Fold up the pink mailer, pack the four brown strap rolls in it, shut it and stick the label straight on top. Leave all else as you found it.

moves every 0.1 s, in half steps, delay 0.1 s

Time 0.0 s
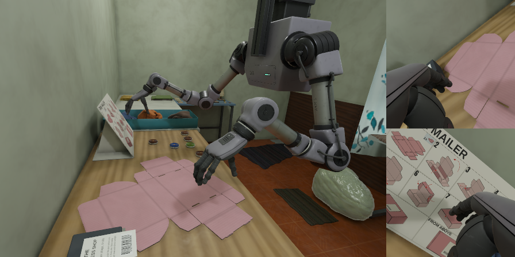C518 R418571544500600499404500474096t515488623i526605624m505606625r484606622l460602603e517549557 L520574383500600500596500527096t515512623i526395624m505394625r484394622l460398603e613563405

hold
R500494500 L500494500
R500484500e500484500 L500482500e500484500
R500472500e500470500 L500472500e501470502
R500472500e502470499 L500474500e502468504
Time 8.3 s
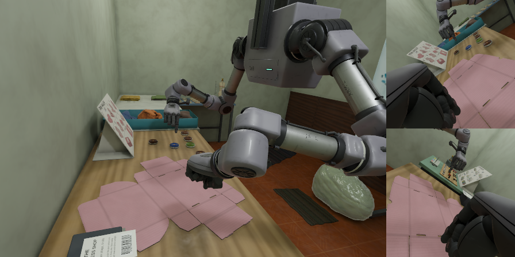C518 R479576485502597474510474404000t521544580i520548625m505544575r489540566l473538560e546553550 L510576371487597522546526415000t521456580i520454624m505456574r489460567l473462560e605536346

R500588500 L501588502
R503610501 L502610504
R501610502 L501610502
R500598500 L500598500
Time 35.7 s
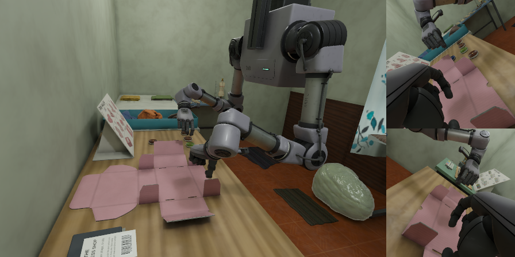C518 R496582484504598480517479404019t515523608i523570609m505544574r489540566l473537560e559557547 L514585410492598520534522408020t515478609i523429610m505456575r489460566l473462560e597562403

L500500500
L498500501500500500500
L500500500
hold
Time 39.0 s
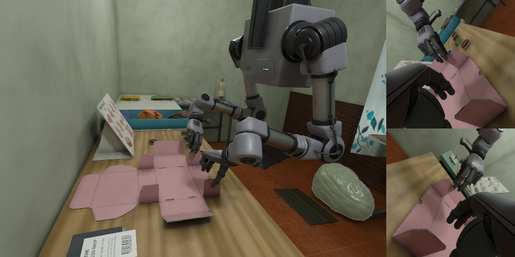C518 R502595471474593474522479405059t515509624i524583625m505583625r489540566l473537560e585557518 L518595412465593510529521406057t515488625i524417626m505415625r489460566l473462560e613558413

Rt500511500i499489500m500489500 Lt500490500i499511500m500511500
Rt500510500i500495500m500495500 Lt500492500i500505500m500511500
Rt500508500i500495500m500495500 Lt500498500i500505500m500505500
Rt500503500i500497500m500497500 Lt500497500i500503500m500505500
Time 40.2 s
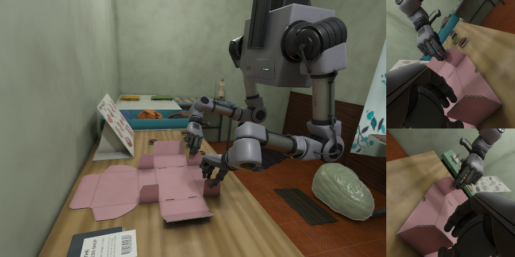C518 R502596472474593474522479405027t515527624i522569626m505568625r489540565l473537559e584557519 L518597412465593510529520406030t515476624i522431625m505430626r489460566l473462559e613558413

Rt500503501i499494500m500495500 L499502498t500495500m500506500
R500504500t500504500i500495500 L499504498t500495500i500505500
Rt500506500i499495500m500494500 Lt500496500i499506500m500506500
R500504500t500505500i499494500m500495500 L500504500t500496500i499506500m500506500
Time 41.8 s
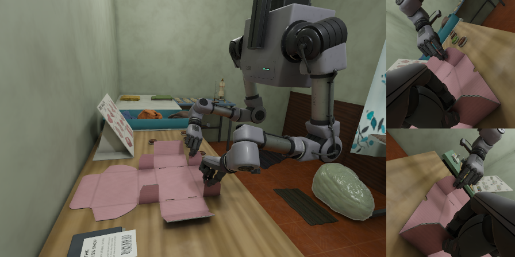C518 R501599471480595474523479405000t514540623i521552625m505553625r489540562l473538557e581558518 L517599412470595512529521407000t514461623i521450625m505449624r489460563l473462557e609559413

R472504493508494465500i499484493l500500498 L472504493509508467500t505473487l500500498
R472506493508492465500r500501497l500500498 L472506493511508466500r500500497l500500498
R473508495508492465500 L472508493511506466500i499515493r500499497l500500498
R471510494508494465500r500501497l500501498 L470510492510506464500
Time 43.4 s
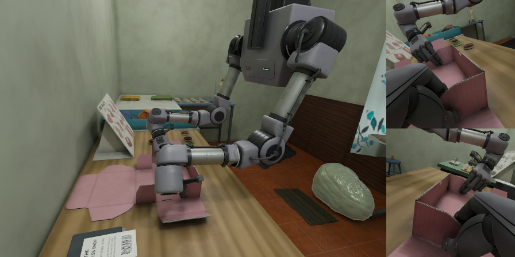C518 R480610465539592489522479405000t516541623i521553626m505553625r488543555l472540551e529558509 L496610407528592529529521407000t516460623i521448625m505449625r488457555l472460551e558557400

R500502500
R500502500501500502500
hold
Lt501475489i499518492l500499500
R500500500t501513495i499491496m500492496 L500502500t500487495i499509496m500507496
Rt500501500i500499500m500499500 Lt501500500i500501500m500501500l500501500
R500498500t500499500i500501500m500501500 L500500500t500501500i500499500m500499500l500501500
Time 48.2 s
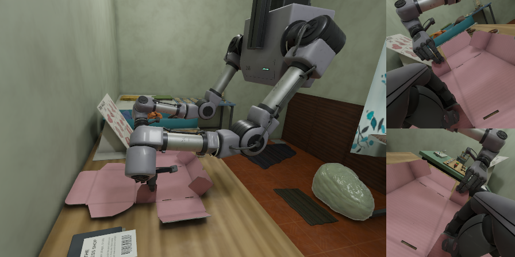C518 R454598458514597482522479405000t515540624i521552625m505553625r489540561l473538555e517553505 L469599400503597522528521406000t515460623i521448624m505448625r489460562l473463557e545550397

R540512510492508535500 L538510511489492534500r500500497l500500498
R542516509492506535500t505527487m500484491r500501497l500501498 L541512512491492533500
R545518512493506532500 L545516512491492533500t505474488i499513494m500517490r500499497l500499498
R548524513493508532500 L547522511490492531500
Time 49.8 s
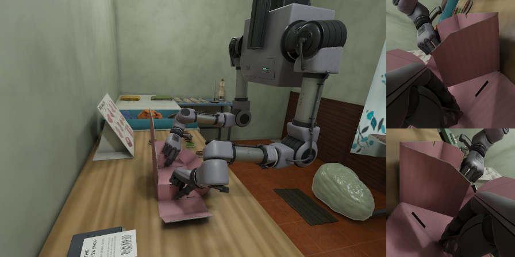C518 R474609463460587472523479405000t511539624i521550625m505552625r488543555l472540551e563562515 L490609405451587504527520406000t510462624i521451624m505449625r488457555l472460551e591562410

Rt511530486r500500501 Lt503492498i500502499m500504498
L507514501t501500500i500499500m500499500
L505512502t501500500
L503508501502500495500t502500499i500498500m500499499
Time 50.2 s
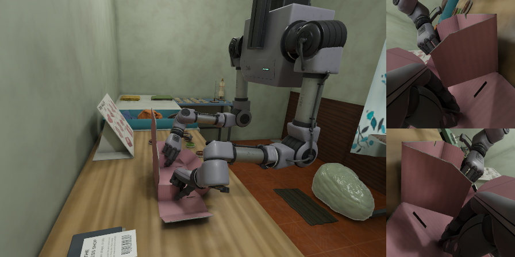C518 R475610463460587472523480405000t512539624i521550625m505552625r488543555l472540551e564562515 L491610405452588505528520406000t509464624i521451624m505448626r488457554l472460551e591562410

Rt512530485i499486494 Lm500499499
L503498501t501502499i500496500m500497499
L510464498t502505500i501492501m500492500r500501502l500501502
L517426494503500496500t504509500i501488501m500489500r500503507l500502505
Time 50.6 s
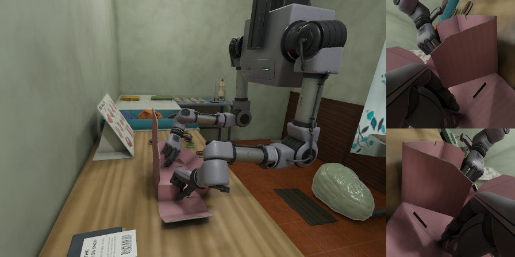C518 R475610463460587472523480405000t513539624i521550625m505552625r488543555l472540551e563562514 L491610405453588505528520406003t510465623i521448624m505446625r488457555l472460551e591562410

L525408488504500494500t504510501i501486502m500487501r500502508l501502506
L526412485508500489500i501489501m500490501r500502508l500501505
L525442482513502481500i501493501l500500503
L523470478519502474500m500498500l500500502
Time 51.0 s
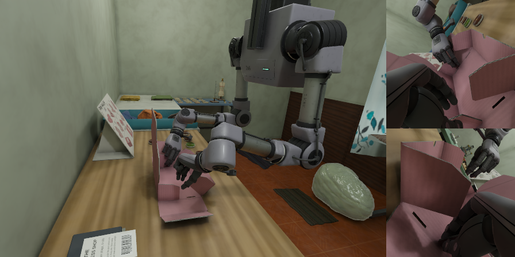C518 R474610463461587472523479405000t513539624i521551625m505552625r488543555l472540551e563562514 L495592403457590508529522407027t514475624i522433625m505432625r489459563l473462557e594562405

L521488475522502472500r500500501
L521496475521502470500r500500501
Rt512530485i499486493m500484490 L519498475521502470500
L518498478522500472500
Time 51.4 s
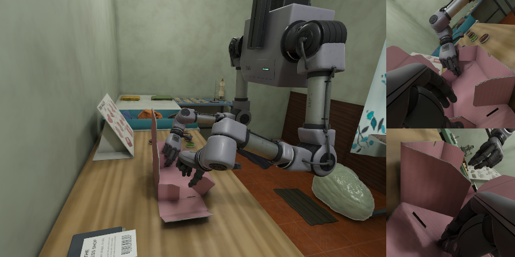C518 R475610463461587472523479405000t513539624i521551625m505552625r488543555l472540551e563562514 L500588399476595521533529410031t515476624i522431626m505430625r489460565l473462559e593560390

L519498475522500472500
L521500475520502471500
L521500475521502470500
L518500478520502473500
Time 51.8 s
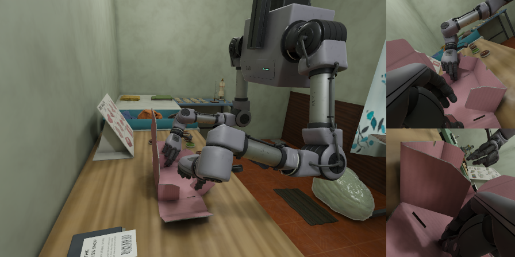C518 R474610463460587472523479405000t513539624i521551625m505552625r488543555l472540551e563562514 L505588394496593536539535415031t515476624i522431626m505430625r489460566l473462559e590556378

L511500486512500483500
hold
Rt513530485
hold
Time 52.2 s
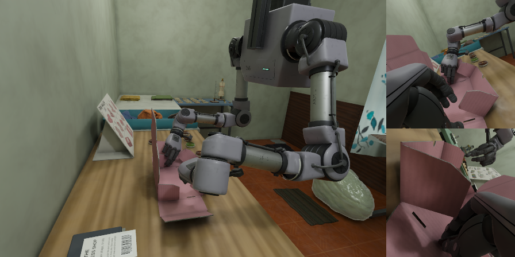C518 R474610463460587472523480405000t513539624i521551625m505552625r488543555l472540551e563562514 L507587391508589545543537418031t515476624i522431626m505430625r489460566l473462559e588554373

hold
hold
L505502502
hold
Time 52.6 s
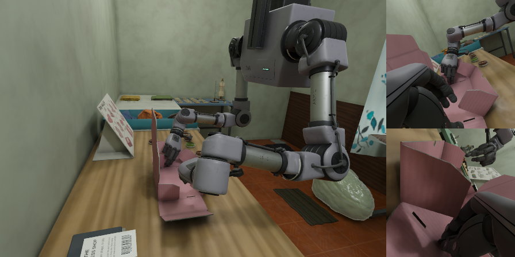C518 R474610463461587472523479405000t515539624i521551625m505552625r488543555l472540551e563562514 L507587391507589545543537418031t515476624i522431626m505430625r489460566l473462559e588554373

hold
hold
Lt501500500i500499500
Lt515495500i501487500m500495501r500500501
L503502501t540475492i504462496m500474504r500501516l500501507
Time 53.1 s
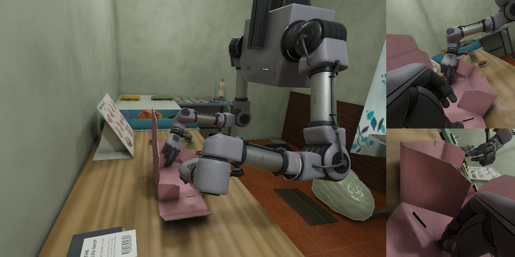C518 R474610463461587472523479405000t515539624i521551625m505552625r488543555l472540551e563562514 L508587391507589545543537418031t515476624i522430626m505430625r489460566l473462559e589554373

Lt550454477i506443484m500443496r499475547l499493528
Lt536440461i506446476m500429480r494424548l492458544
Lt501440457m500449479r492402519l484422523
Li502486489r492418484l484423497
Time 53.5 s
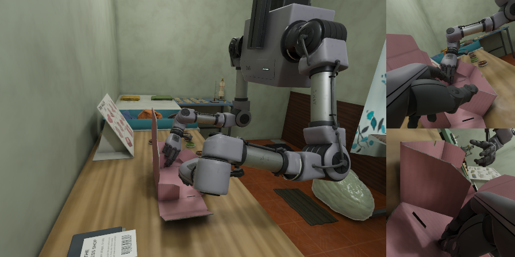C518 R474610463461587472523479405000t515539624i521551625m505552625r488543555l472540551e563562514 L508588391507589544543537418045t569436604i528375613m505376624r488438613l472455589e589554374

Lt486482487i501491491m500491491r496461477
Lt493495497m500494493l497487490
L501502506501500497500m500495494l499497496
L490516531507502488500t499499499i500499499r500499499
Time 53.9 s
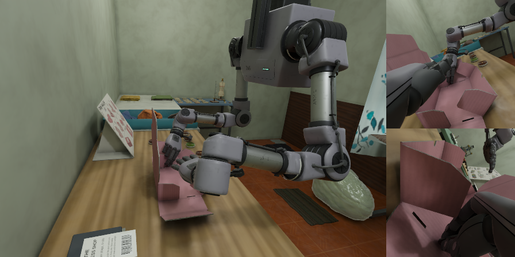C518 R474610463461587472523479405000t515539624i521551625m505552625r488543555l472540551e563562514 L508588391507589545543537418028t556397575i530358598m505350605r480356598l456379587e589554374

L478530561514502478500
L471536580519502474500
L472538577518502472500
L472540573516502473500
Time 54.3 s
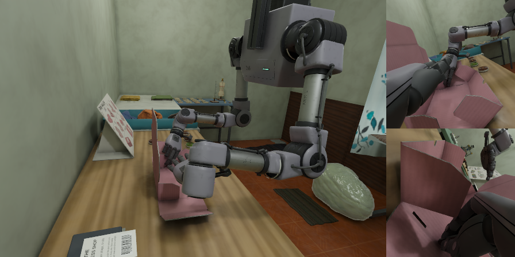C518 R474610464460587472523480405000t516539624i521551625m505552625r488543555l472540551e563562514 L504593402519583552547539421029t555396574i530357597m505347602r480355597l456378585e579558385

L474542572515502475500
L484544551509502482500
Rt510530485i499486494m500483489 L494544525505500491500
L499540507
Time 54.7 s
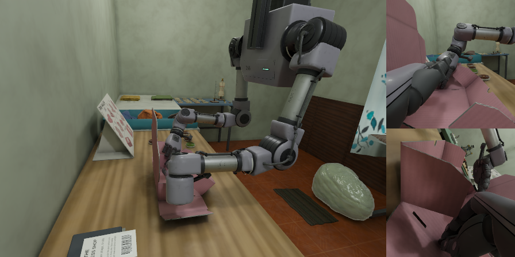C518 R474610464461587472523480405000t516539624i521551625m505552625r488543555l472540551e563562514 L499601417534572560553538424029t555396574i530357597m505347602r480355597l456378585e566559397

L500532504
L501526506
L505528506
L507526506
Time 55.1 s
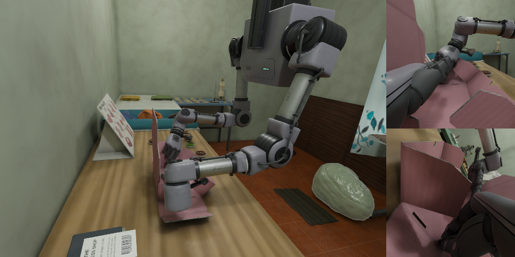C518 R475610463461587472523480405000t515539624i521551625m505552625r488543555l472540551e563562514 L498606418533573560553539424029t555396574i530357597m505347602r480355597l456378585e564558398

hold
hold
hold
R506508504t507523490i499490495m500487492
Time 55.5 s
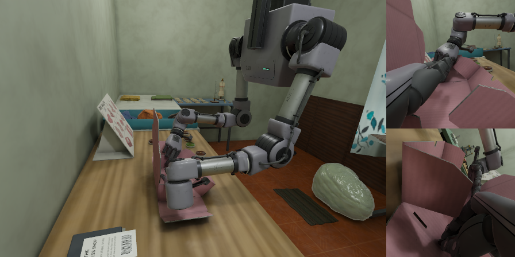C518 R475610463460587472523480405000t515539624i521551625m505552625r488543555l472540551e564562514 L498608418529576558551538423029t555396574i530357597m505347602r480355597l456378585e565559399

Rt503508498i500496499m500495498
R506506504t500499500i500501500m500501500
R504504505
R504502503t501500500i500501500
R504494503t501500500i500501500m500501500
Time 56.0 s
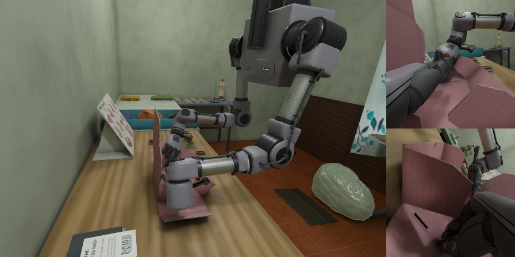C518 R475610463462588472522480405001t515537625i521552626m505554626r488543555l472540551e563562514 L498608418529576558551538423029t555396574i530357597m505347602r480355597l456378585e565559399

R508454503t501498499i500503499m500503499
R516414506500500496500t500494499i501508499m500508499r500499502l500499502
R535404514503498488500t500491500i501511500m500510500r500498506l500499504
R553418524505494478500t500489500i501513500m500511500r500497507l501498505
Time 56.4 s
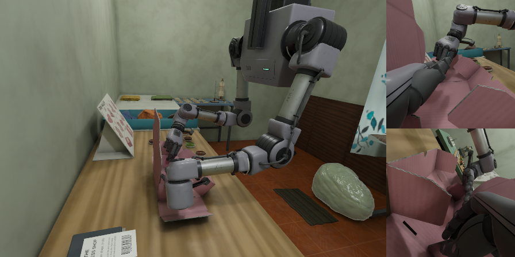C518 R477601464463589472522479405006t516535624i521555625m505557625r488543556l472540552e565562514 L498608418529576558552538423029t555396574i530357597m505347602r480355597l456378585e565559399

R565446529506492471500t500491500i501511500m500509500r500498506l500499505
R565478529506490471500t500495500i501507500r500499505l500499504
R544520519504494480500r500500503
R517546508
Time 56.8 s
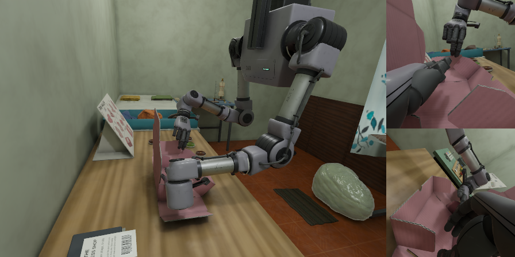C518 R491589470482595475524480405031t515524624i523570625m505570625r489540565l473538558e568561519 L498608418529576558552538423029t555396574i530357597m505347602r480355597l456378585e565559399

R505538502l500500501
R501516502
hold
hold
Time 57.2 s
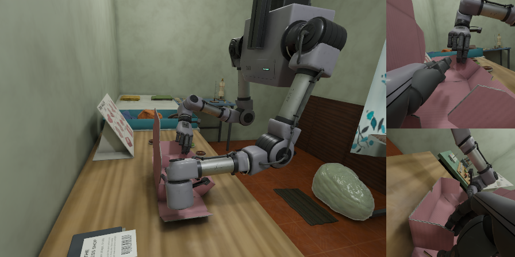C518 R492596470484596475523479405032t515523624i523570625m505570625r489540566l473538559e569561520 L498608418529576558552538423029t555396574i530357597m505347602r480355597l456378585e565559399

Rt500502500i500499500m500499500
R500502500t500505500i500496500m500495500
R502504499
R501504497t500504500i500496500m500495500
R502504499t500504500i500496500m500495500
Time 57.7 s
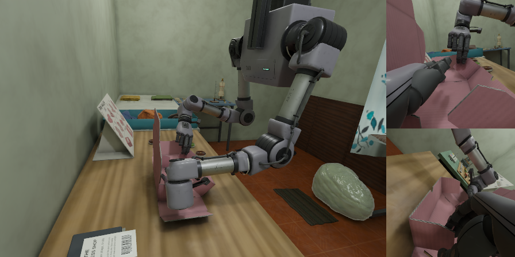C518 R492596470484596475523479405025t515527624i522567625m505566625r489540566l473538560e569561519 L498608418529576558552538423029t555396574i530357597m505347602r480355597l456378585e565559399

R502504499t500504500i500496500m500495500
R502504499t500504500i500496500m500495500
R501504497499502498500t500504500i500496500m500495500
R501504497t500504500i500496500m500495500
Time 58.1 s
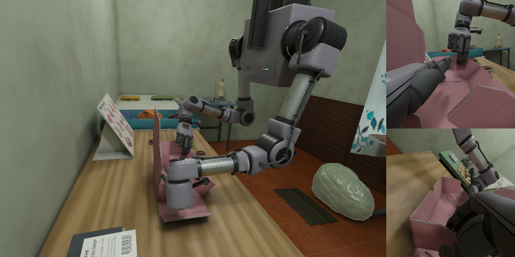C518 R493597470484596475523479405015t515531624i522563625m505561625r489540566l473538560e570561518 L498608418529576558552538423029t555396574i530357597m505347602r480355597l456378585e565559399

R502504499t500504500i500496500m500495500
R502504499t500504500i500496500m500495500
R499504498502500499500t500504500i500496500m500495500
R489506490503498488500t500504500i500496500m500496500
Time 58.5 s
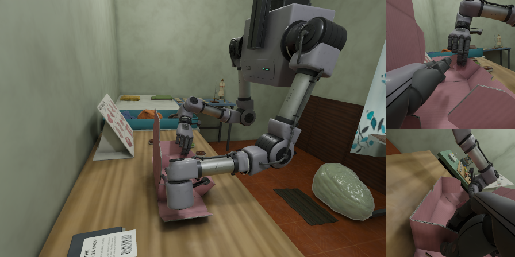C518 R493598469485596475522479405005t515536624i521558625m505555625r489540566l473538560e570561518 L498608418529576558552538423029t555396574i530357597m505347602r480355597l456378585e565559399

R478508482506496475500t500499500i500495500m500499500
R470510483508494470500i500495500m500500499
R471512489507492468500t500506498i500499499m500496498
R471514494507492468500t501515495i500496497m500493496r500500498l500500498
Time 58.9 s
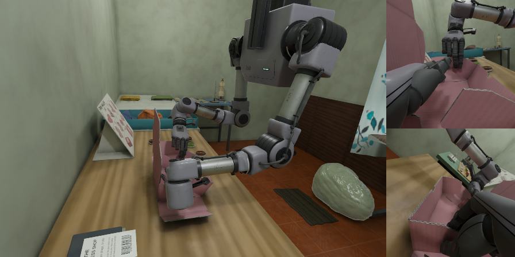C518 R489599466499598478522479405002t515536625i521553625m505553626r489540566l473538560e560562513 L498608418529576558552538423029t555396574i530357597m505347602r480355597l456378585e565559399

R471516494506494471500t502522492i500494496m500490495r500500497
R474520492504496480500t502522491i499492496m500489494l500500497
R475524494504498489500t502521492r500500497 L507518501509502487500
R485516496t502520492m500488494r500500497l500500498 L504520500506502495500
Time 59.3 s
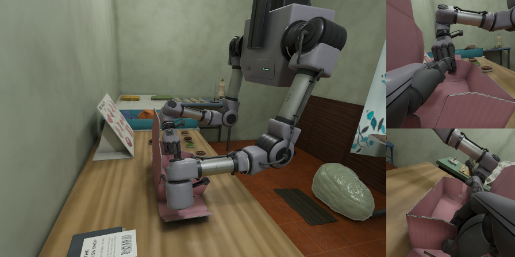C518 R484603465520597483522479405000t515539624i521552624m505553625r489540563l473538557e544562511 L498608418529576558552538423029t555396574i530357597m505347602r480355597l456378585e565559399

R493508499l500500498 L502524499504502503500
Rr500500497l500500498 L501526502502502508500
R500502500 L498526501499502512500
Rm500487493r500501497l500501498 L498524501500504513500
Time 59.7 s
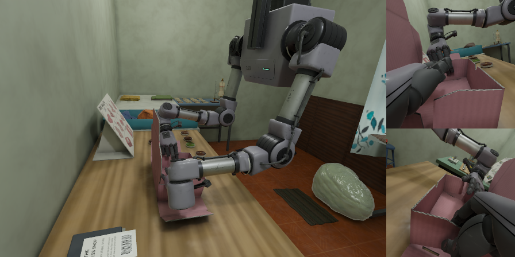C518 R482605465522596484522479405000t515540624i521552624m505553626r489540560l473538555e541561510 L497610418522581555547541422029t555396574i530357597m505347602r480355597l456378585e566559399

L498524501501504515500
L498522501499502516500
Ri499492497r500501499l500501498 L498522501497502517500
L498524501497502517500
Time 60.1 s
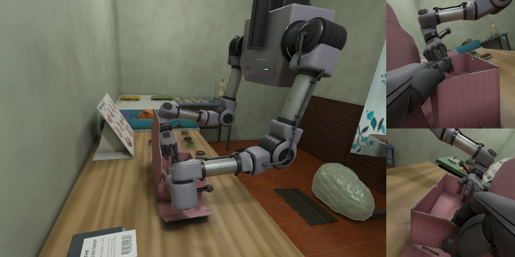C518 R482605465522596484522479405000t515540624i521552624m505553626r488541557l473539553e541561510 L495613417508586551539544419029t555396574i530357597m505347602r480355597l456378585e568560400

L501524502497502517500
Rr500501499l500501499 L509522505499500512500
hold
Lt502501501
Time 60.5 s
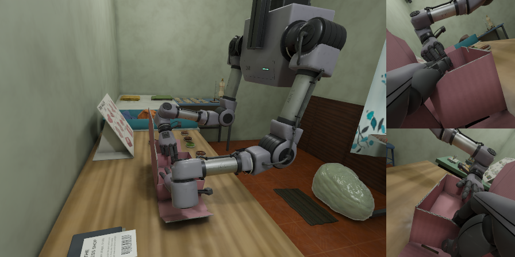C518 R482605464522596484522479405000t515540624i521552624m505553626r488542556l472540551e541561510 L492614417498588547532545416028t554395574i530357597m505347602r480355597l456378585e569560401

hold
Lt503501501
Lt503501500
R505502502t504519493i499493497m500486492
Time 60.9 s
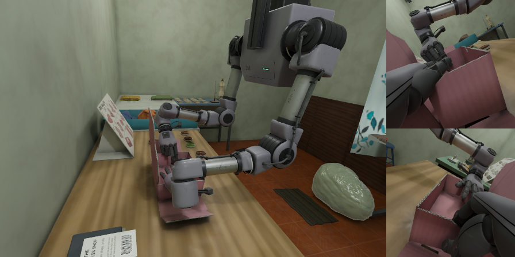C518 R482605464521596484522479405000t514540624i521552624m505553626r488543556l472540551e541561510 L492614417499588547532545416029t555396575i530357597m505347602r480355597l456378585e569560401

R508502503 Lt500500501
L513518505t501501500
R508502503 Lt502501500
Lt499500500
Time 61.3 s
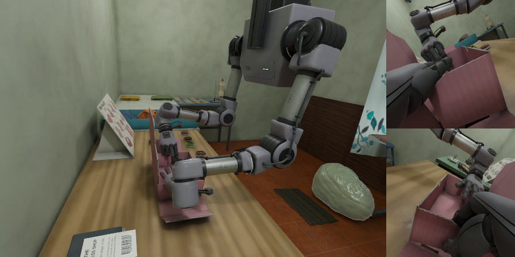C518 R482605464521596484522479405000t515539624i521552624m505553626r488543556l472540551e542561510 L492614417498588547532545416029t557397575i530357597m505347602r480355597l456378585e569560401

Lt501500500
Lt501501500
Rt503515495i500495498m500489494 Lt502501500
Rt501505498i500498499m500496498
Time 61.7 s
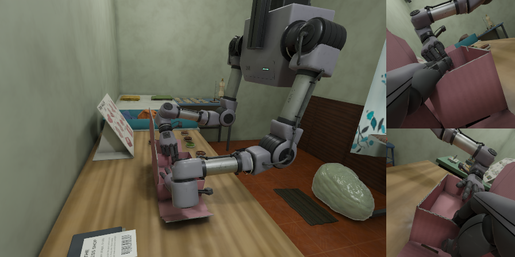C518 R482605464521596484522479405000t515539624i521552624m505553626r488543556l472540551e542561511 L492614417498589546532544416029t556396574i530357597m505347602r480355597l456378585e569560401

R505500502t500499500i500501500m500501500 Lt501500500
R505498502
R505498502i500501500m500501500
R503498501t500500499i500501500m500501500 Lt502501500
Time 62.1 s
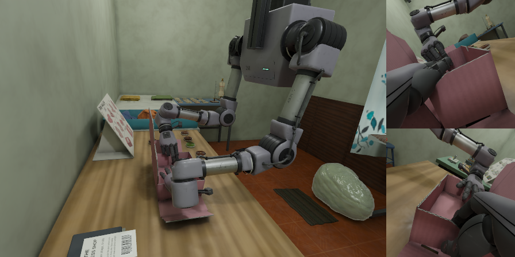C518 R482605464521596484522479405002t515537624i521553624m505555627r488543556l472540551e542561511 L492614417498589546532544416029t555396574i530357597m505347602r480355597l456378585e569560401

R503490501t500498500i500503500m500503500
R504460503t500493500i501507501m500508499r500499503l500499502
R503428507t500490500i501511501m500511499r500498506l500499504
R496418524498500505500t500489500i501513501m500512499r500498508l500499505
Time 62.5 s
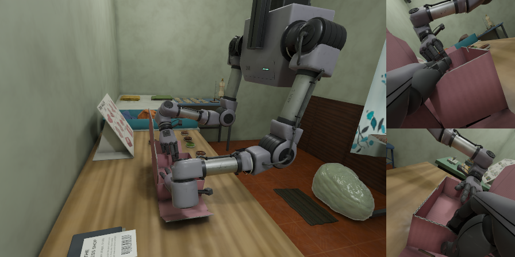C518 R482601464521596484522479405007t515535624i521557624m505558626r488542556l472540551e542561511 L492614417498589546532545416029t555396574i530357597m505347602r480355597l456378585e569560401

R485424544497502508500t500489500i501513500m500511499l500499505
R478448566496502511500t500489500i501513500m500510500r500500504l500499504
R469466581496502515500t500491500i501510500m500509500r500500503l500499503
R469480590496502515500i500505500l500499502
